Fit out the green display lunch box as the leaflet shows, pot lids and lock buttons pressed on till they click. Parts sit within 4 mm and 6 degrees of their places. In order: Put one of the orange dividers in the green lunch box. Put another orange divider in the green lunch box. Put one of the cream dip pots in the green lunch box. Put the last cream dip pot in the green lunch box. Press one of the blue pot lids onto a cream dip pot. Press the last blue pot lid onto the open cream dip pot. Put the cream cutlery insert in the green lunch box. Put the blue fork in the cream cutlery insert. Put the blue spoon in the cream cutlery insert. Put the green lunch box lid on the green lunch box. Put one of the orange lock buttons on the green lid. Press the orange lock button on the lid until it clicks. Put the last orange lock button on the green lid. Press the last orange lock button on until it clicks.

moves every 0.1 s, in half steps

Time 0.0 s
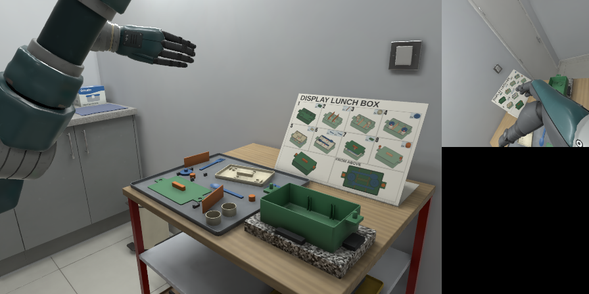C517 R467500452543527586589506454096t515488623i521606624m504606625r487607622l472604602e470464362

R496500500
B502503499
B509511497
R496498500 B518523493
B527534490
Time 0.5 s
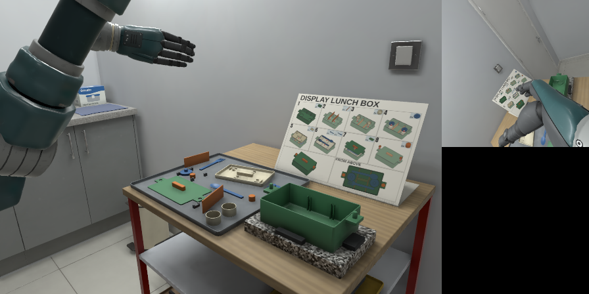C517 R466500456544526586588507453096t515488623i521606624m504606625r487607622l472604602e468463367

B534543488
B539549486
B541552485
B540551485
B538547486
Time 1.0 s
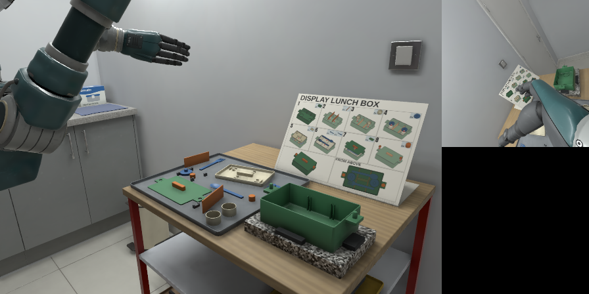C517 R461500484548527583586506449096t515488623i521606624m504606625r487607622l472604602e459464392

B533541487
B526533490
B518523493
B509511497
hold
